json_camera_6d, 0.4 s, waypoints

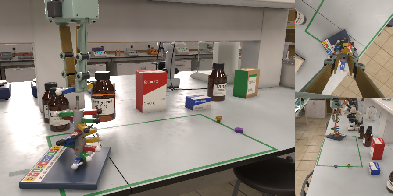R -193 -42 728, 0 97 24, 79 15 -59, 29. Base. Camera 1296, 1 -97 -24
{"arm": {"position": [-0.193, -0.042, 0.728], "rotation": [0.607, -0.191, 0.771, 0.795, 0.149, -0.589], "gripper": 0.029}, "base": [0.000, 0.000, 0.000]}

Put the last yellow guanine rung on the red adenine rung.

{"arm": {"position": [-0.192, -0.038, 0.729], "rotation": [0.611, -0.188, 0.769, 0.792, 0.153, -0.591], "gripper": 0.000}, "base": [0.000, 0.000, 0.000]}
